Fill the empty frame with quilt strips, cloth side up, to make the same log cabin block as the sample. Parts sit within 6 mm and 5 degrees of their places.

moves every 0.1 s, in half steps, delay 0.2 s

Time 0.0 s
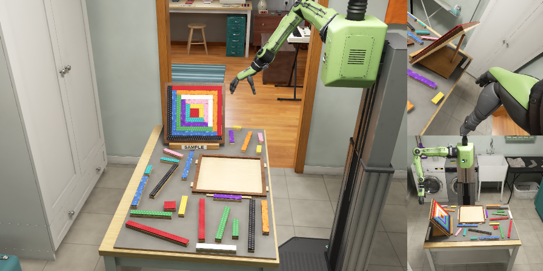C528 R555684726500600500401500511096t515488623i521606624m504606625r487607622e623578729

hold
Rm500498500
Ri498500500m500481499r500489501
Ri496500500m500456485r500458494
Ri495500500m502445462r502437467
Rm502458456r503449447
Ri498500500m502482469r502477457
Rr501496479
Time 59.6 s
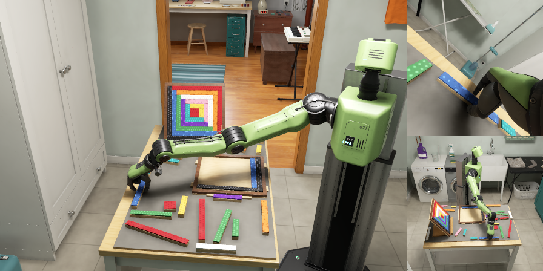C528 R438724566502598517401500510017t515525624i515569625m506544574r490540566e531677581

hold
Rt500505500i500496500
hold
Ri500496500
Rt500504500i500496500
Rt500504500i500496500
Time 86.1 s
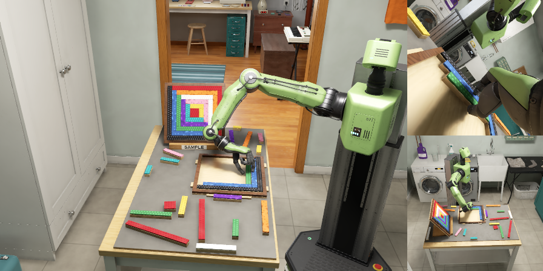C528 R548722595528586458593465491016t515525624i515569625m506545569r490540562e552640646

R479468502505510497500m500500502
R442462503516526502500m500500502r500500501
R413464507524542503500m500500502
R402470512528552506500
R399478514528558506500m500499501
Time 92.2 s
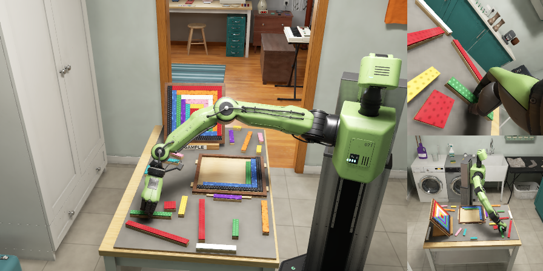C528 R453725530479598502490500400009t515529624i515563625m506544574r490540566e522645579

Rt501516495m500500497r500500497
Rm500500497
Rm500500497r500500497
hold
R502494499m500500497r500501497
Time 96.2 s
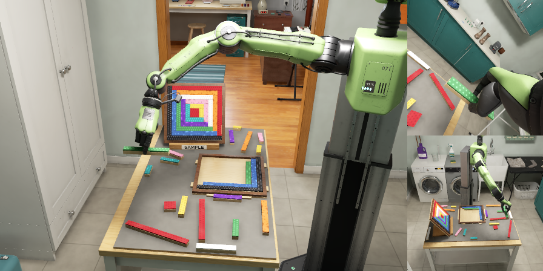C528 R453657530479598502490500400008t515531624i515562625m507545563r490543555e522577579

R504494507498500501500 B461500500
B450500499
R505494511 B445500499
B445500499
B451500500
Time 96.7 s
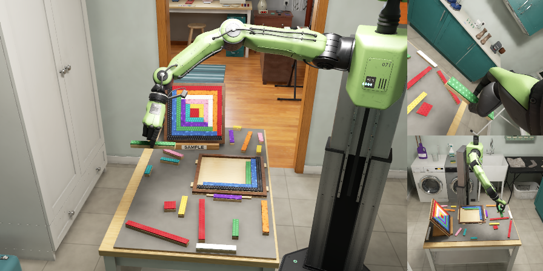C528 R459657544479598502491500400008t515531624i515562625m507545563r490543555e528577594

B462500500
B476500500
hold
hold
hold
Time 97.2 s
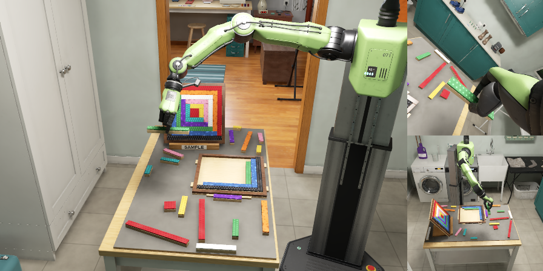C528 R469656567479598501490499400008t515531624i515562625m507545563r490543555e537577616

hold
hold
hold
hold
hold
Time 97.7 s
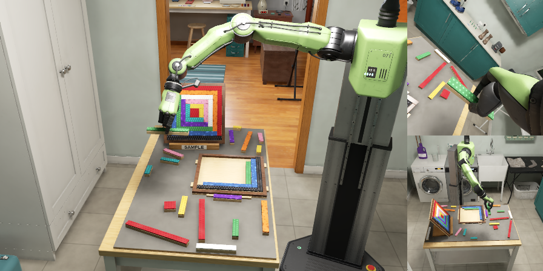C528 R469657566479598502490500400008t515531624i515562625m507545563r490543555e537577616

R503504498
R518522505498496497500
R536542515494494494500
R556566523490492492500
R574584525489490491500
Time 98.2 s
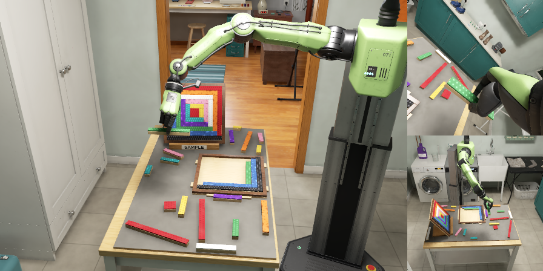C528 R471659566480598501492499400008t515531624i515562625m507545563r490543555e538578617

R583592527488492493500t503516495
R584590526487496494500
R585588528487498494500
R585590528488500496500
R585588528489502498500
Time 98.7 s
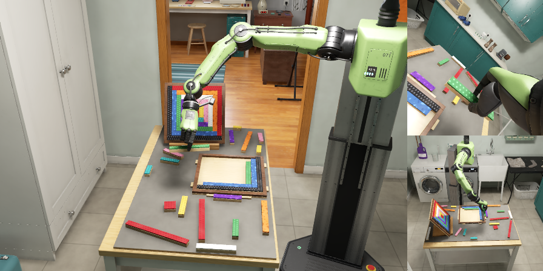C528 R490681573487599489498489401008t515531624i515562625m507545563r490543555e540591634

R587586526492506498500
R587582526494508499500
R581574525496510501500
R562554521498510501500
R540534514500506500500
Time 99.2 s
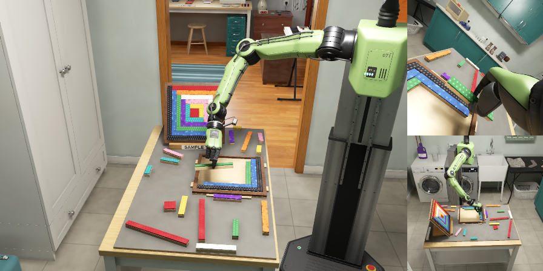C528 R514706579488597480494480402008t516531624i515562625m507545563r490543555e551611651

R520516506
hold
hold
Rt501516495
R500502500501500502500
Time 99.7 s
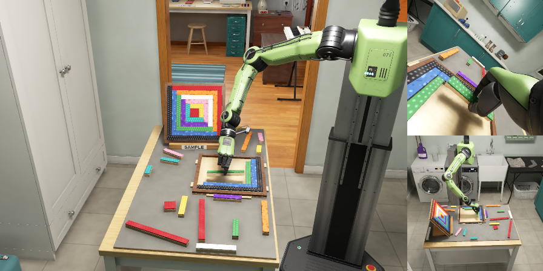C528 R524714583486597480489478403008t516531624i515562625m507545563r490543555e559620657

R502512499499498510500
R502524496496496519500
R502532499487498516500
R501534502478500507500
R502524496479500502500
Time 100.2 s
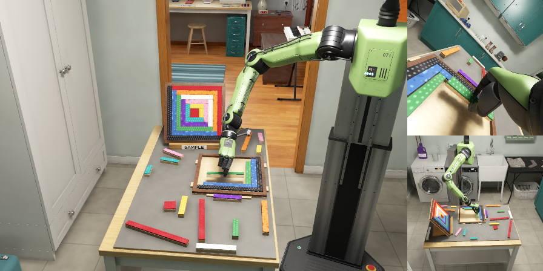C528 R524717582479595479492477403008t515531624i515562625m507545563r490543555e562624658

R504510488487500502500
R507502486493500500500
R509500489
R511500495502500499500
R511500498503498501500
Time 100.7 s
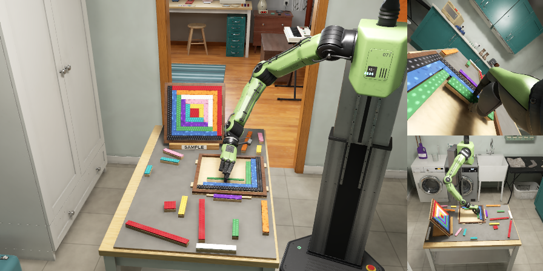C528 R524722580476591465493463407008t515531624i515562625m507545563r490543555e570636657

R506500498503498501500
hold
R500500500
hold
hold
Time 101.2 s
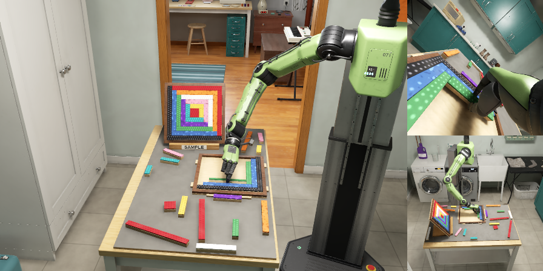C528 R526722579476591466494464407008t515531624i515562625m507545563r490543555e570636658

Rt501512497i502488497
Rt500504499i500496499
Rt500499500i500501500
Rt500498500i500502500
Rt500497500i500503500
Rt500497500
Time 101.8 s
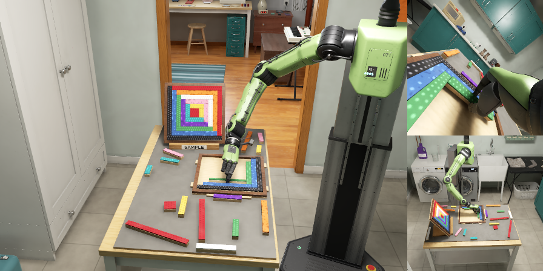C528 R526722579476591466494464407009t515530624i515563625m507545563r490543555e570636658

Ri500503500m500500502r500499502
Rt500498500m500499506r500499505
R500498500i500502500r500498508
R499488498504500495500m500500505r500498506
R499476498509500492500t500499501i500501500m500501504r500499505
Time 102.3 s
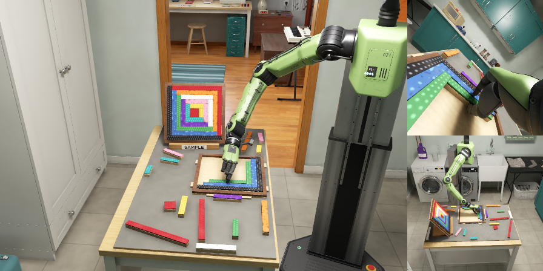C528 R526722579476591466494464407014t515526624i515567625m507545565r490542558e570636658

R499470498512498490500
R499474498512498492500r500500502
R499486498507500496500m499500502
hold
R500498500502500499500
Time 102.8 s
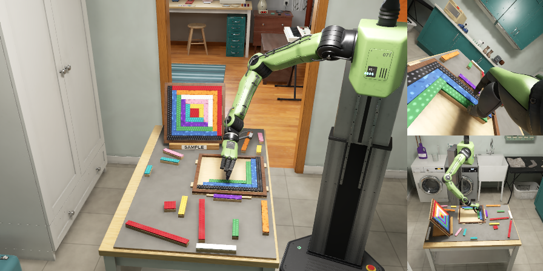C528 R526716579482595473492471405017t515525625i515569625m507545571r490540565e563626658

Rm500499501
hold
Rm500499501 B500500499
Rm500500501 B496500491
B489500477
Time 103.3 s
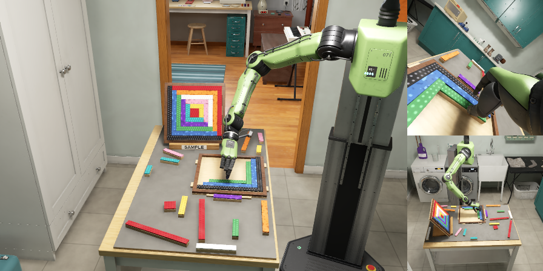C528 R526716579483595474492473404016t515525625i515569625m506544573r490540566e562625658

R502500503 B482501460
R503500508 B477501447
B472502438
B470502433
R500500500 B470502434
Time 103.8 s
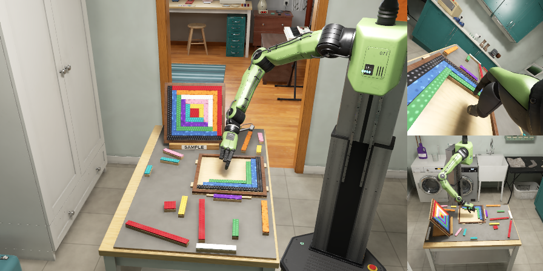C528 R527716601480595477481473406016t515525625i515569625m506544574r490540566e572625675

B471502438
B475501446
B481501458
R499500496 B488501472
R497500492 B494500487
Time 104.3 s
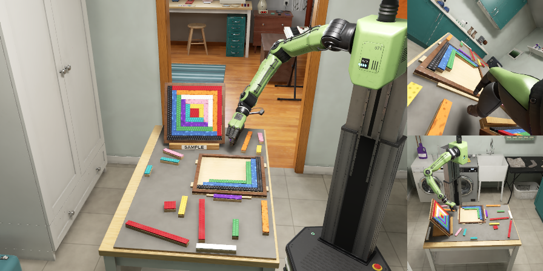C528 R538716650475595482459473413016t515525625i515569625m506544574r490540566e599625710

hold
hold
hold
R503498501
hold
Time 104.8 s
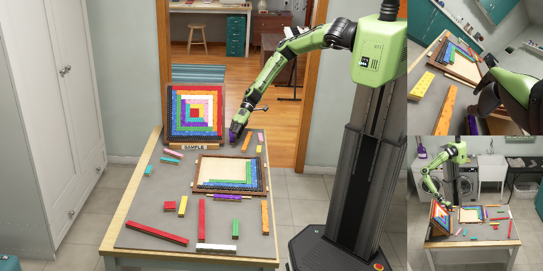C528 R542716658474595483455473415016t515525625i515569625m506544574r490540566e606625716

hold
hold
R508496509494504487500
R516492521487508473500
R525492534481516457500
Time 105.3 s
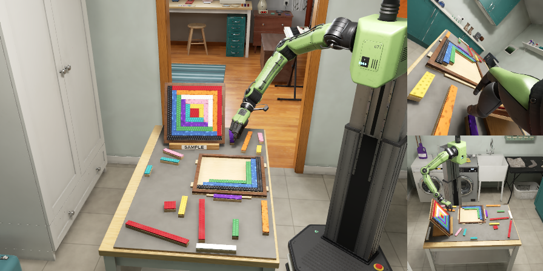C528 R542716658475595483455473415016t515525625i515569625m506544574r490540566e606625716

R530494545478526445500
R526498550477538443500
R517504551478548445500
R503506551481554450500
R485506550485560455500
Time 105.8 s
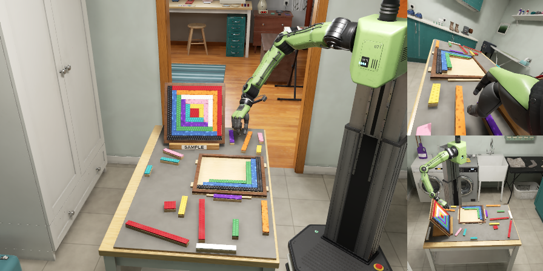C528 R549714668509594467429483432016t515525625i515569625m506544574r490540566e603618718

R462508544490566463500
R445508536496568472500
R446506524499556484500
R457502511503538493500
R476500504504520499500
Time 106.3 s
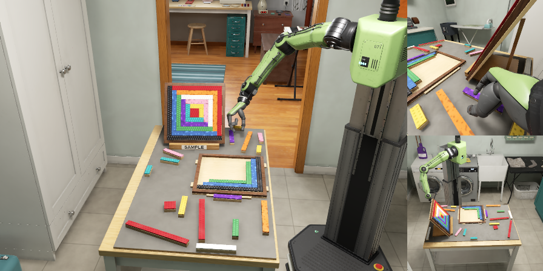C528 R543716680517582446402510484016t515525625i515569625m506544574r490540566e604619718

hold
R499500498
hold
R500502500
R503516501498500508500
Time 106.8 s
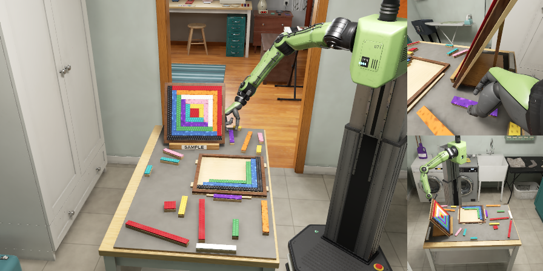C528 R537716681510583445401513502016t515525625i515569625m506544574r490540566e603619718

R503530501500500514500
R504534499500500514500
R502528499501500512500
R502522499501500509500
R501518497502500506500
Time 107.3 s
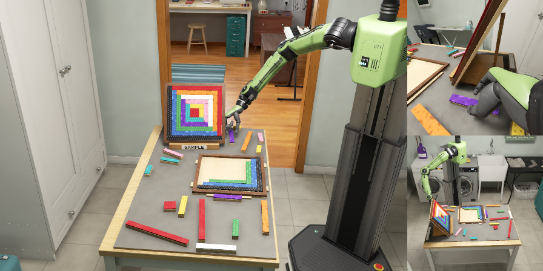C528 R537721681503583444400505502016t515525625i515569625m506544574r490540566e608627716

R500510500502500503500
hold
hold
hold
Rt500506500i499495500
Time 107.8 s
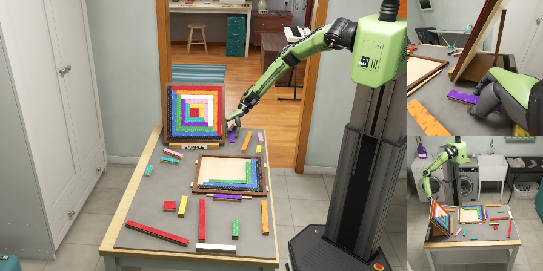C528 R537725681499584445400499502016t515525625i515569625m506544574r490540566e611633715

hold
Rt500506500i500495500
Rt500506500i501494500
Rt500501500i500498500
Rt501507498i501493498m500500499
Rt501513495i502487495m500500497r500500497
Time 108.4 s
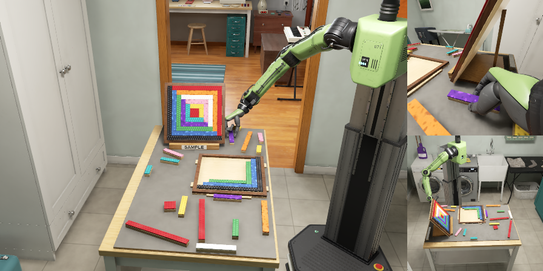C528 R537725681499584446400500502008t515531625i515564626m506544574r490540566e611633715

Rt502518494i503483494
R500492500501500497500m500500497r500500497
R500480500500500493500m500500497r500500497
R505464497498500482500t502518494m500500497
R517450489496502469500m500500497r500500497
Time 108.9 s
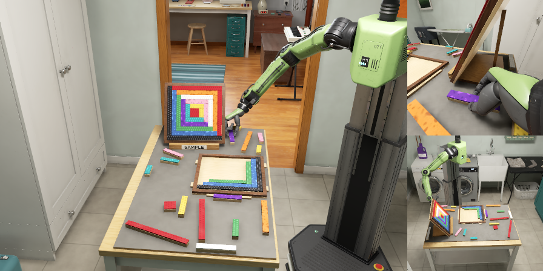C528 R537724681500584446400501502007t515532624i516563625m506544571r490540562e610632715

R531454475494508458500
R548472461494516454500m500500497r500501497
R562488445497522459500
R567496432506524470500m500500497r500501498
R571500437512524482500
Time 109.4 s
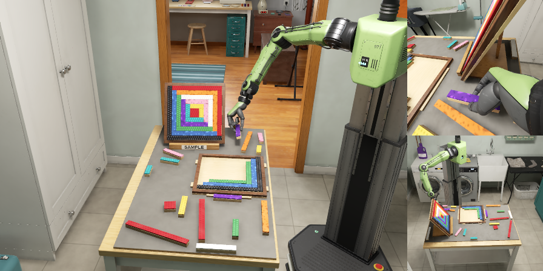C528 R546714675522577441406534510006t515532624i516563625m506544566r490541558e598611718

R571502455514528493500m500501498r500501499
R559502478511526498500
R543500493507520500500
R523500499504512499500
R509500499
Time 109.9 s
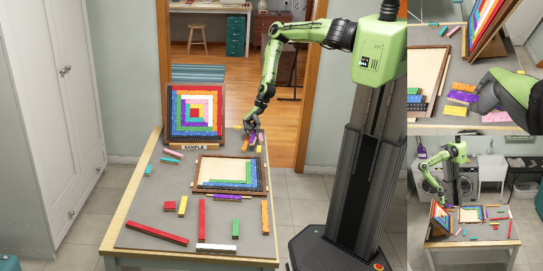C528 R564715662517581443416542535007t515532624i516563625m506545563r490542556e595605717

hold
hold
hold
hold
hold
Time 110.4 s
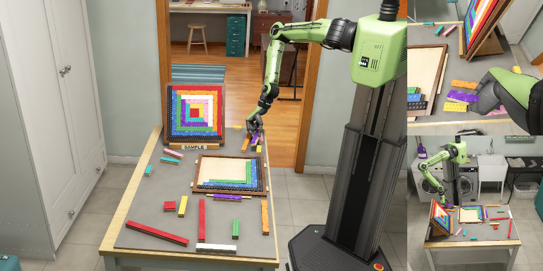C528 R566715662515581444418542539007t515532624i516563625m506545563r490542556e596606718

R500500500
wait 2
B504500505
B514500518
B529501536
B541502552
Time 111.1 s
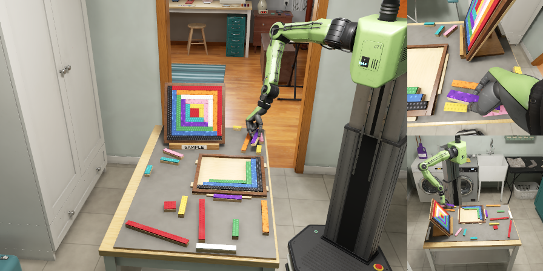C528 R565715661516581444417542538007t515532624i516563625m506545563r490542556e595606717

R491500487 B549503560
B551503562
Rt503517495m500500499r500501499 B547503557
R506498506501500502500 B539502547
B526501531
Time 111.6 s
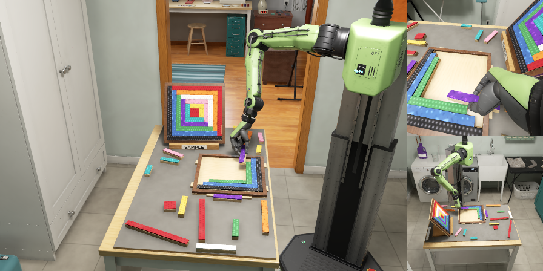C528 R544715617527581448412542520007t515532624i516563625m506545563r490542556e565606683

B512500513
hold
hold
hold
hold
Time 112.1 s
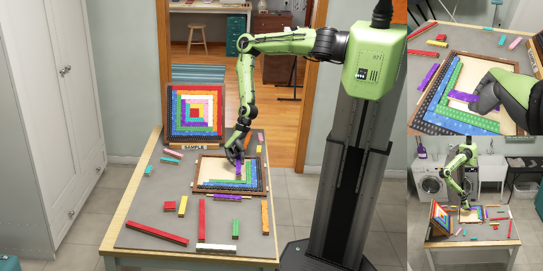C528 R539715600531582451410542513007t516532624i516563625m506545562r490543555e552606661

hold
R501512502488500493500
R504522509477498491500
R507528510483498504500
R510530501495500518500
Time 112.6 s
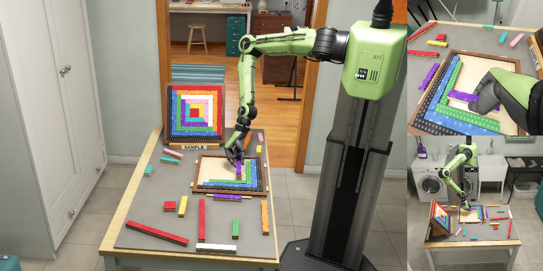C528 R539716600533578446411545510007t516532624i516563625m506545562r490543555e554607664

R513522491500500514500
R516510487
R514502488502500503500
R511500491
R505500489499500503500
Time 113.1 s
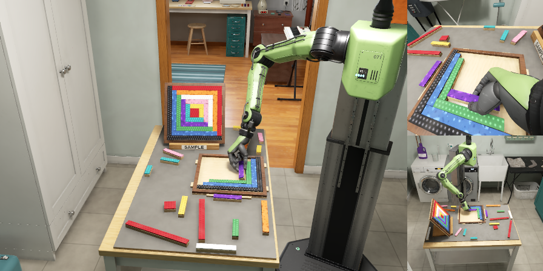C528 R542722599527578443408538508007t516532624i516563625m506545562r490543555e569621671

R501500490499500503500
hold
hold
hold
hold
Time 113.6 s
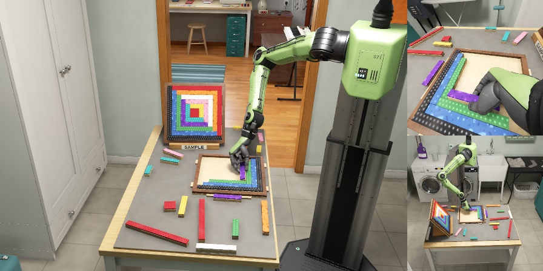C528 R543722597525578443407536508007t516532624i516563625m506545562r490543555e571624672

R500500500
Rt501513496i501488496
Rt500504499i500496499
Rt500499500i500501500
Rt500498500i501502500
Rt500497500i500503500
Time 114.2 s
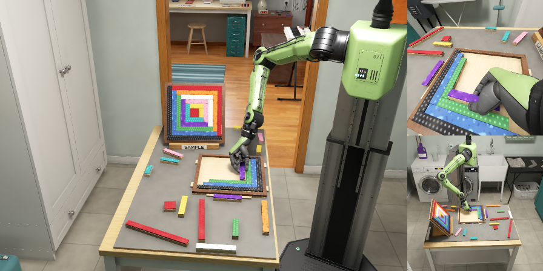C528 R543722597525578443407536508008t516531625i515564625m506545562r490543555e571624672

Rt500496500i500504500
Rt500495500i500504500m500499505r500498504
Ri500502500m500498507r500499505
Rt499498500m500498508r500500506
Rm500500506r500499506
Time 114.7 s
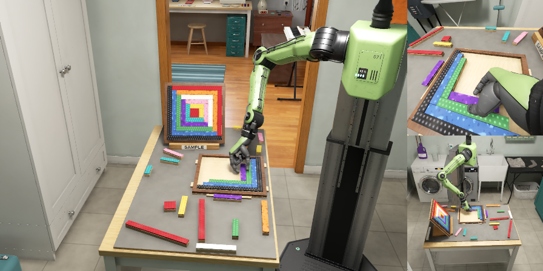C528 R543722597525578443407536508016t516526625i516569625m506544565r490542557e571624672

R500498500m500501505
R500488500502500496500i499500500m500500502r500498504
R499476498505498497500m500500502
R491472494513478506500r500500501
R481476493521456517500
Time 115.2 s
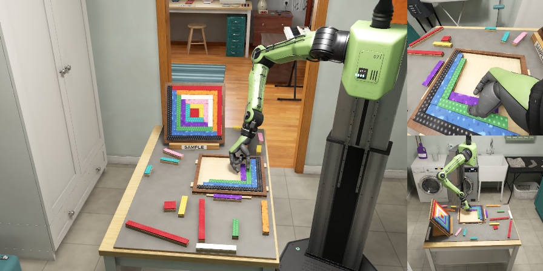C528 R543721597526578443407537508017t515525625i516569625m506543573r490540565e569622671

R478480493524446522500
R481482496524444522500
R481486500525444524500
R482492505525446524500
R479496509524444522500
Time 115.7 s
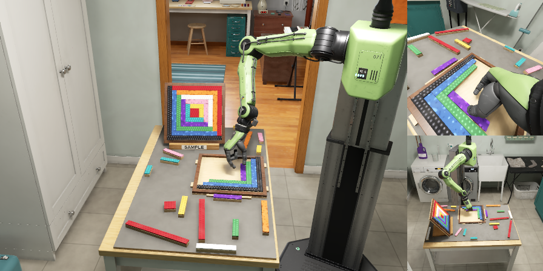C528 R539715597530591471406524478017t515525625i515570625m506543574r490540566e554609663

R478498514524442522500
R479500519527442523500
R479502523526440521500
R481506529527440518500
R485508532525444517500
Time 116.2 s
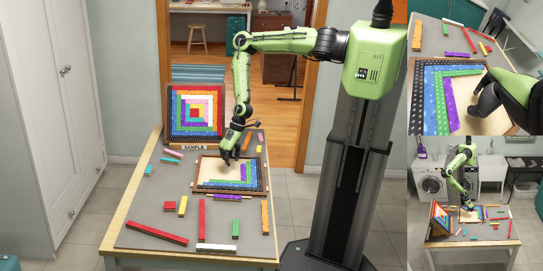C528 R533714602515599507426516435017t515525625i515570625m506543574r490540566e546602656

R488506525520456513500
R492504517514470507500
R497502509507484503500
hold
R500500500
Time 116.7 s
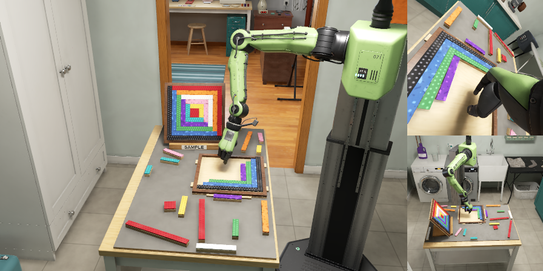C528 R528716610492595529460524412017t515525625i515570625m506543574r490540566e543599652

hold
B500500501
B504500510
B511500526
R499500496 B518501544
B522501558
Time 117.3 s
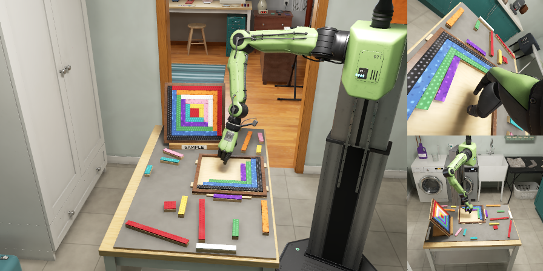C528 R527716607491595529462524411017t515525625i515570625m506543574r490540566e543599651

R499500491 B525502563
B525502561
R503498501 B522501553
B516501539
B508500522
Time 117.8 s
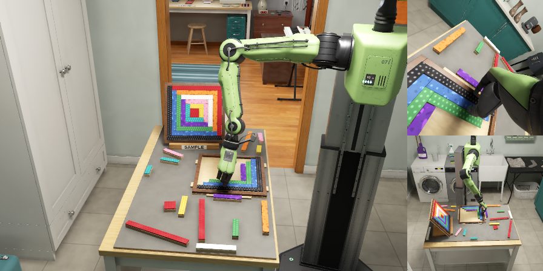C528 R523716569486595527480524405017t515525625i515570625m506543574r490540566e530599614

R502500506
R501500509
hold
hold
hold
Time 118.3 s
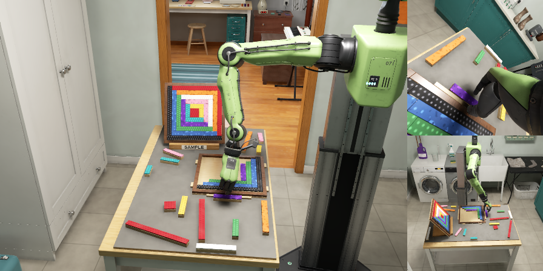C528 R524716556484595526488524404017t515525625i515570625m506543574r490540566e527599600

hold
hold
hold
hold
hold
